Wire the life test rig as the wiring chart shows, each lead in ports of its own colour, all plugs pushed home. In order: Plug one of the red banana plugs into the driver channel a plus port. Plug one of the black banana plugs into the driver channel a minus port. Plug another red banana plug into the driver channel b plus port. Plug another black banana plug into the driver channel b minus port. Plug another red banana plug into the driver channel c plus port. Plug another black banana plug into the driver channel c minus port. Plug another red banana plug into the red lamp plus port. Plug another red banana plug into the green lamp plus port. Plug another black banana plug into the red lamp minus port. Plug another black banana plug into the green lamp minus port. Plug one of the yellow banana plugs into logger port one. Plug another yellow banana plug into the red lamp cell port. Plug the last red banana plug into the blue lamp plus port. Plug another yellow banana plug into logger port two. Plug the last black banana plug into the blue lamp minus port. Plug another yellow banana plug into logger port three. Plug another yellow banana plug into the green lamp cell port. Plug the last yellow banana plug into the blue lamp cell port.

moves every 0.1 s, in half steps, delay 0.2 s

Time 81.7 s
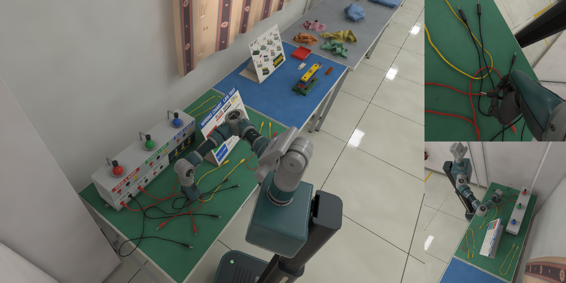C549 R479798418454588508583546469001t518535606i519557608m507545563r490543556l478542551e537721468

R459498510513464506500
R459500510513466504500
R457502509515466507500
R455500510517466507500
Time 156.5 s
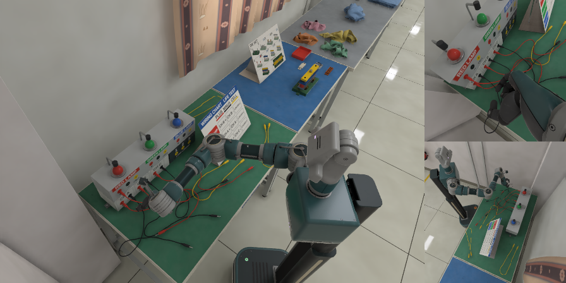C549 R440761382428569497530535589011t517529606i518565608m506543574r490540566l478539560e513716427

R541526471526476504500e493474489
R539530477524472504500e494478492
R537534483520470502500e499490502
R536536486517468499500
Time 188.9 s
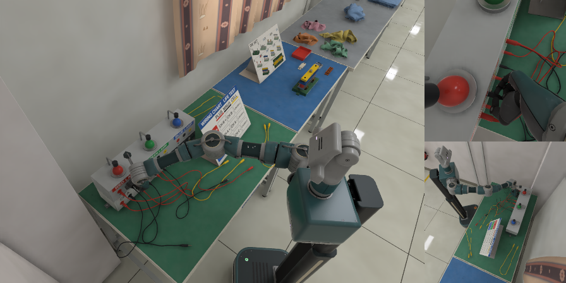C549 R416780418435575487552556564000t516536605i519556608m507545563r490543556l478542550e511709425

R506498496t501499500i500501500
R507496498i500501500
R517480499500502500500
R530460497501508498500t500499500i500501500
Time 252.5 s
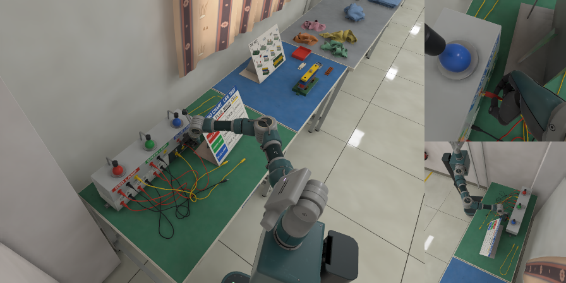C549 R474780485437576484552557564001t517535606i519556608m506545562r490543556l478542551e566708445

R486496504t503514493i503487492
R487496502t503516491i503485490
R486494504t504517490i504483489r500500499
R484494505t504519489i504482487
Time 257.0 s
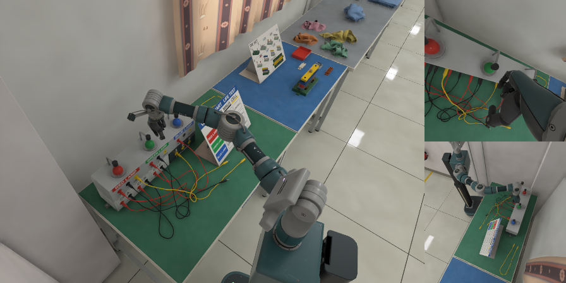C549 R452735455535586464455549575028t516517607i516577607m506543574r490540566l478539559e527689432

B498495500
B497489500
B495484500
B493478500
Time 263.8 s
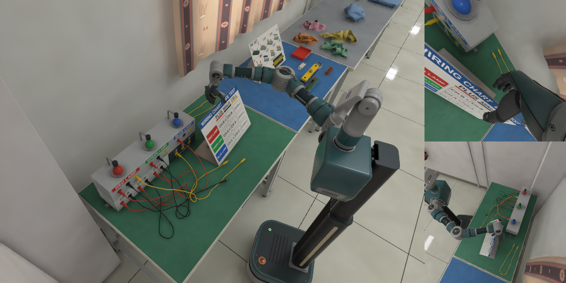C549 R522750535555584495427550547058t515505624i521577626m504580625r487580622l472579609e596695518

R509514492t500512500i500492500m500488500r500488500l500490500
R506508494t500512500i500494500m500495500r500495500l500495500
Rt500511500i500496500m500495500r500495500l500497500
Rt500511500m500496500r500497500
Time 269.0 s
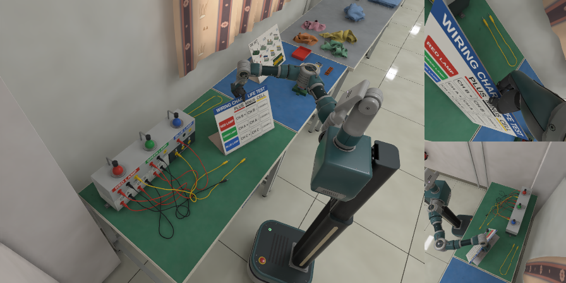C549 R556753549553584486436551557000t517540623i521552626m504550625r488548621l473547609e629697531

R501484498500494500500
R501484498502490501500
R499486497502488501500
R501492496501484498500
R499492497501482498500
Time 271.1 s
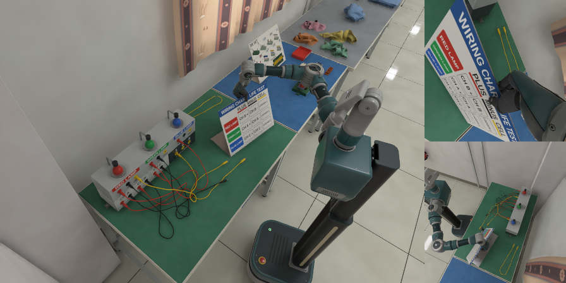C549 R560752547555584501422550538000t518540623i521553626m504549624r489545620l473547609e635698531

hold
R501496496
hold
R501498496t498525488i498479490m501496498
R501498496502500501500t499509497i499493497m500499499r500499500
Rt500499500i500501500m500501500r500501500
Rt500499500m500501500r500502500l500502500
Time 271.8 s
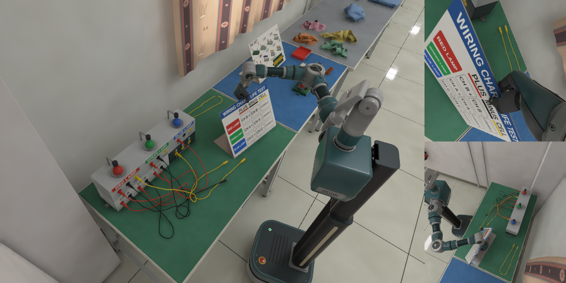C549 R561753546555584501422550538000t517539624i521554626m504550625r488546620l473547609e636698531

Rt500499500i500501500m500502500r500502500l500503500
Rt500498500i500502500m500502500r500503500l500503500
Rt500495500i500507499m500507500r500508500l499507500
Rt499489500i500513499m500513500r500514501l499514501
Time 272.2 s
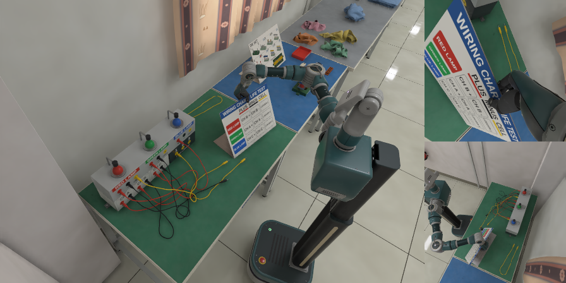C549 R561753546555584501422550538002t517537624i521556626m504552625r488548620l473550609e636698531

Rt498487500i500513499m500514500r499517502l499516501
Rt498492500i500508500m500511501r499513501l500515500
Ri500502500r499508501
hold
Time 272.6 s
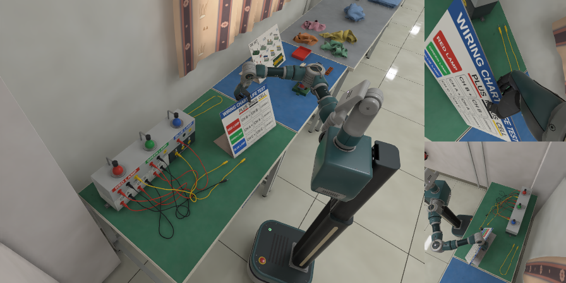C549 R561753546555584501422550538028t516525624i521570625m504567625r488566621l472567610e636698531

Rt500499500i500501500m500502500r500503500l500503500
R497486503t500495500i500505500m500505500r500506500l500506500
R491472510e488486498
R482454515
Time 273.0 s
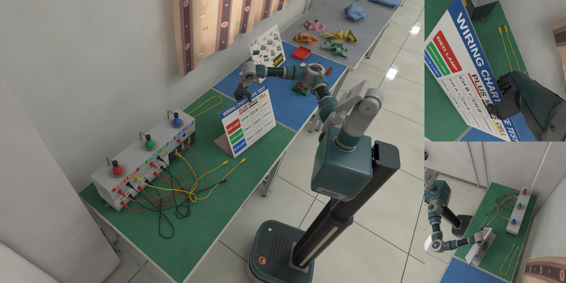C549 R560752547555584501422550538036t515522624i521573625m504572626r487573622l472575609e636698531

R479442520
R476438522
R478440522
R487460513
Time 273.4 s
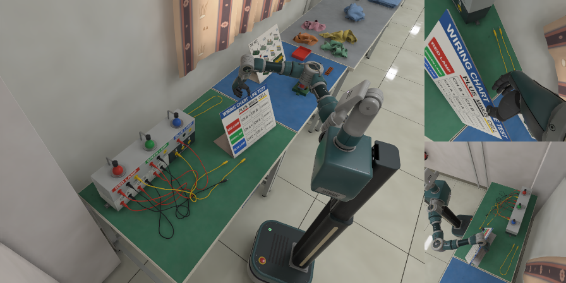C549 R556741552555584501422550538040t515520624i521574625m504574626r487575622l472577609e630694531

hold
hold
hold
hold
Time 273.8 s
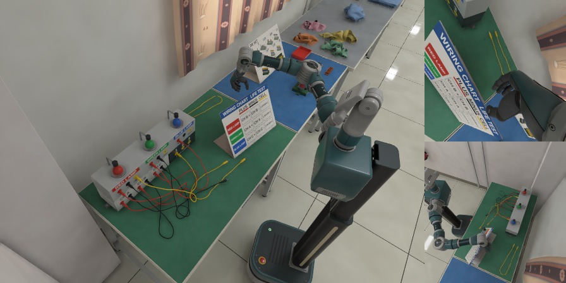C549 R555737553555584501422550538040t515520624i521574625m504574626r487575622l472577609e628692530

hold
Rt500499500i500501500
Rt500492502i499509502m500491495r500494498l501499500
Rt500481502i497520501m501478479r501480487l503485497
Rt500474499i495525498m502472461r502466464l506466481
Rt500478497i495520496m502481458r502473456l506466463
Rm501492476r502488465l505481460
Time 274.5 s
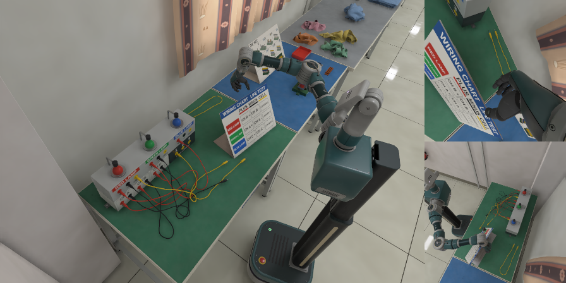C549 R555737553555584501422550538056t515501626i518594626m505550602r489551605l474557604e628692530

R501498498i499505499m500499489r501498484l501496472
Rm500500496
Rr500501495
Rt500506501i500498501l500500498
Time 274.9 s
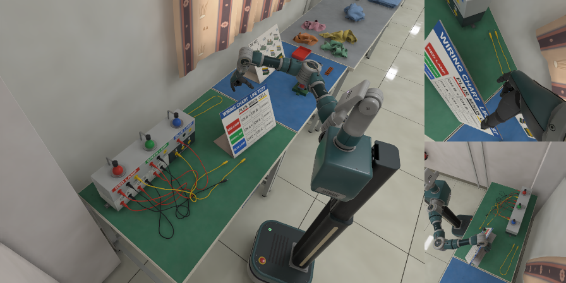C549 R554737553555584501422550538071t515489623i515606623m506543576r490539571l479539561e628692530

R501498496499506502500t501512501i500493502
R501496496499514502500t501514500i500489502
R505494497499522504500t500512495i500488501
R505494497498528506500t500511489i500488495
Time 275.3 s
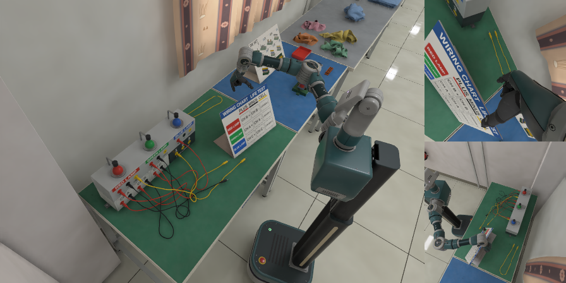C549 R554737553554584499423550540060t515498624i515601625m506543575r490540566l479539560e628692530

R507494498500528506500t501511484i500490490
R505496497501522504500t501510487i501489483
R503496497501512503500t501511493i501490487
R501498496499506502500t500510498i501490493
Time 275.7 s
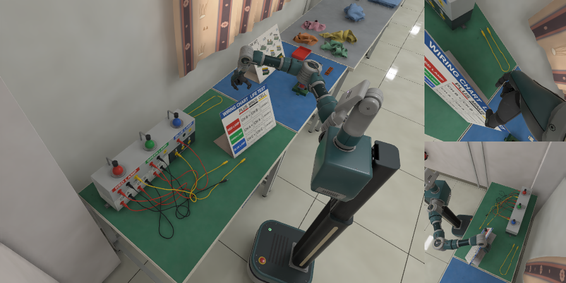C549 R555737553550586489430547554035t517514611i515584618m506543575r490540566l479539560e629692530

Rt501511499i501490498
R503498497500500500500t500505500i500494500
Rt500502498i501494497m500500498r500500498l500500499
R501498496t499495500i500497500m500501500r500501500l500501500 B501502501
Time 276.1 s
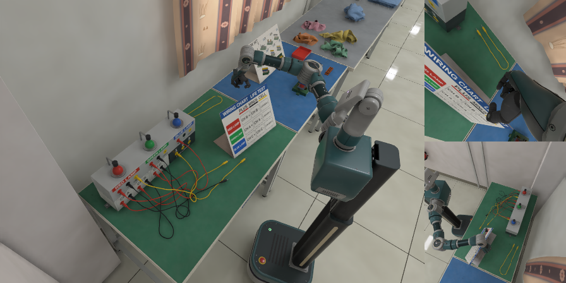C549 R555736553549586487432547556014t517527606i517569608m506543575r490540566l479539560e629692531

Rt500499500i500497501l500500501 B504508504
Rt501502501m500500501r500500501l500500501 B508517510
B513528516
R496498492t500505498i501494497m500500499r500500499l500500499 B518538522
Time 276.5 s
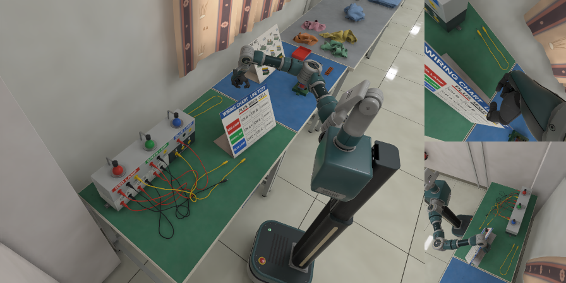C549 R553736551549586487431547556015t517525606i517566608m506544574r490541566l479539560e625692528

Rt500500499i500499500m501500500r499500500 B523547527
Rt500501500m500500501 B525554531
Rm500500501 B527559533
Rt500500501i500501500 B528562535
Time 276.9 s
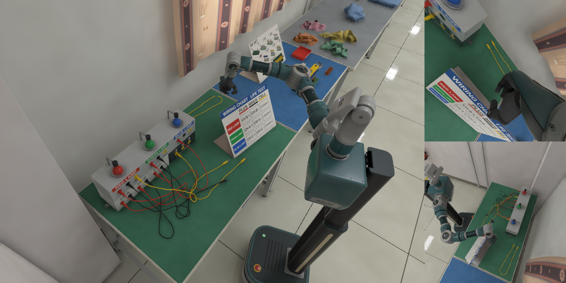C549 R526736529550586491427547550010t517529606i518564608m507543574r490540566l478539559e601692513

Rr501500500l501500500 B529563536
B529563536
B528561534
B526557532
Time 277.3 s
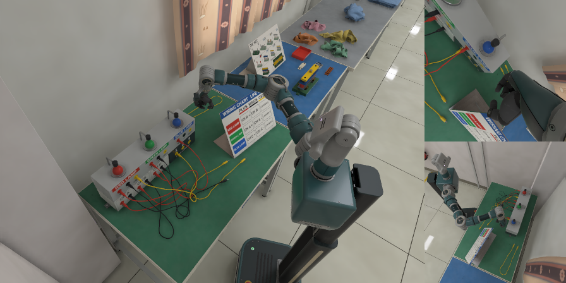C549 R497736500550586496423547543010t517529606i518565608m506543575r490540566l479539559e571692488

B523550529
B520543525
B516534519
B512525514
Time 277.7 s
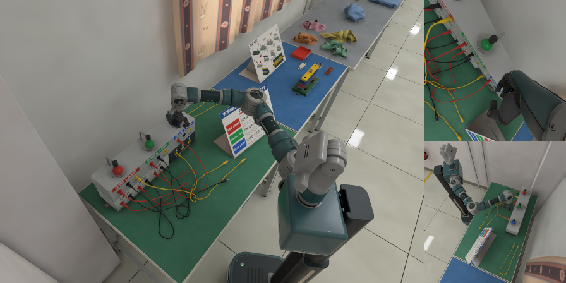C549 R469736466551586501419547536010t517529607i518565608m506543575r490540566l479539559e547692465

B507514508
hold
hold
hold
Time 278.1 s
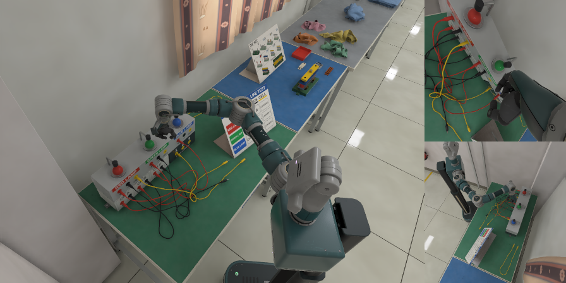C549 R462736456551586502418547533010t517529607i518565608m506543575r490540566l479539559e540692457

hold
hold
hold
hold
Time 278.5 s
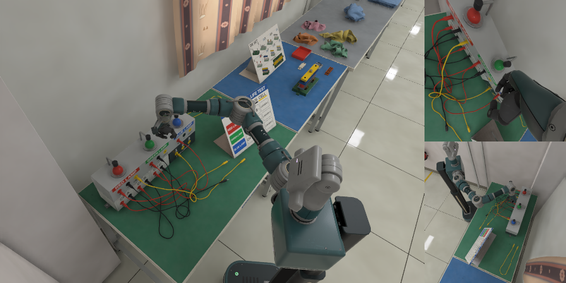C549 R462736457550586502418547533010t517529607i518565608m506543575r490540566l479539559e540692457

hold
R504498499499508502500
R507498498499518504500
R511498499500528506500
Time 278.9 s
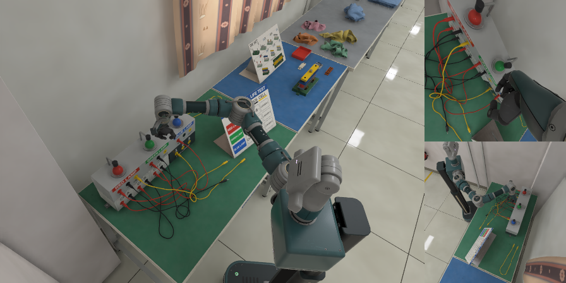C549 R462736456550586501419547535010t517529607i518565608m506543575r490540566l479539559e540692457

R515500501501534509500
R518502504501536509500
R520504504501536509500
R522506505503538509500
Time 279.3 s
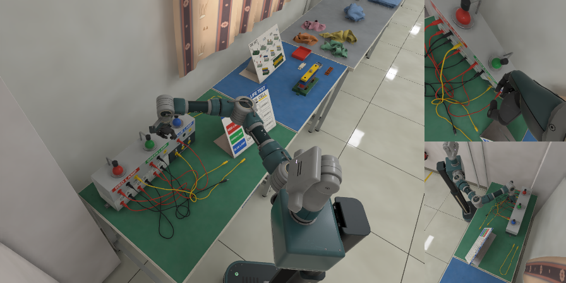C549 R464737457544589491426542553010t517529607i518565608m506543575r490540566l479539559e543693459

R522508503503538509500
R524510504503536509500
R526510504503536509500
R527512507506538508500
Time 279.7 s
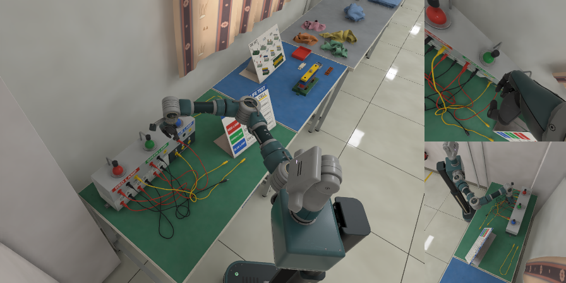C549 R468739458534592482440536572010t517529607i518565608m506543575r490540566l479539559e549695461

R527514507506538508500
R528516505506536506500
R530516505506536506500
R531518508506538506500
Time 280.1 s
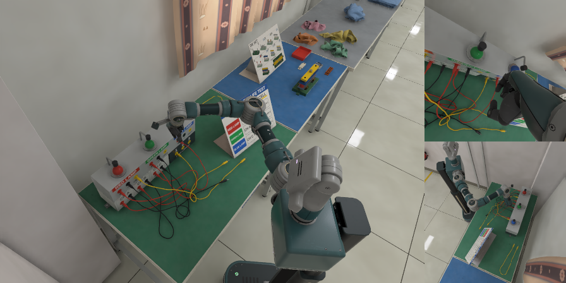C549 R473742459523595478460530587010t517529607i518565608m506543575r490540566l479539559e554696462

R531518508506538506500
R531520508506536506500
R529520507506536506500
R529520507506538506500
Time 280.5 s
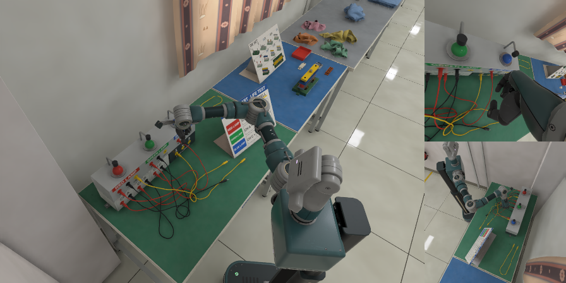C549 R478746461513597478483524596010t517529607i518565608m506543575r490540566l479539559e559698464

R530520505507538504500
R532522506507536504500
R532522506507536504500
R531522508507538504500
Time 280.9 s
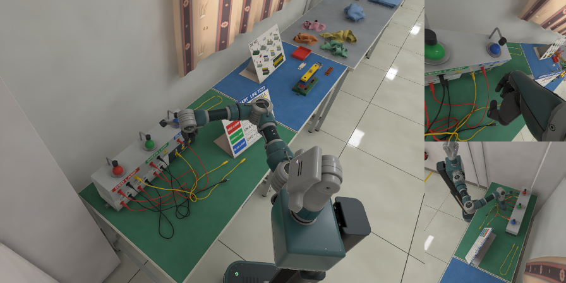C549 R484751463503598481508519598010t517529607i518565608m506543575r490540566l479539559e562699464

R529522507507538504500
R529522507508538502500
R529522507508538502500
R529522507508538502500
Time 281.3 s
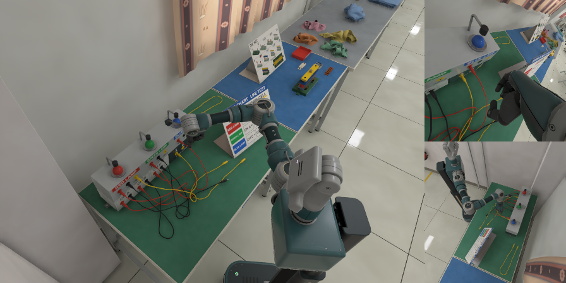C549 R489756465496599486531515594010t517529607i518565608m506543575r490540566l479539559e564700464

R529524507508536502500
R529524507508536502500
R528522505507534504500
R518514502506524502500
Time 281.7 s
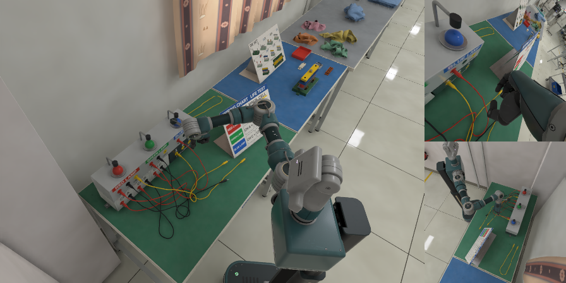C549 R495761468491599494557510581010t517529607i518565608m506543575r490540566l479539559e565701465

hold
hold
hold
R512508502501514503500
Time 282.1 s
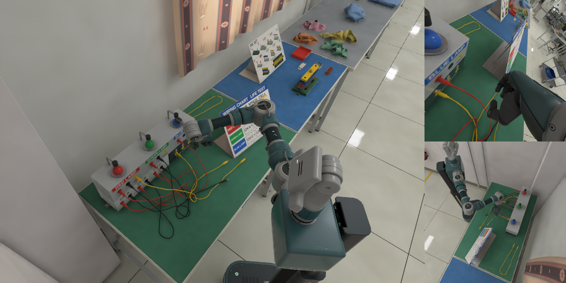C549 R497763469490599498566508575010t517529607i518565608m506543575r490540566l479539559e565702465

R523520506505530504500
R529526507508538502500
R527524507508538501500
R525524506508538501500
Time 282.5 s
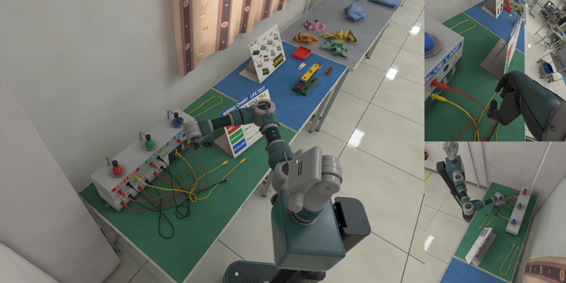C549 R500767470488599503577507563010t517529607i518565608m506543575r490540566l479539559e566702465

R525526506508538502500e496498501
R525526506508536502500
R525526506508536501500
R525528506508538501500
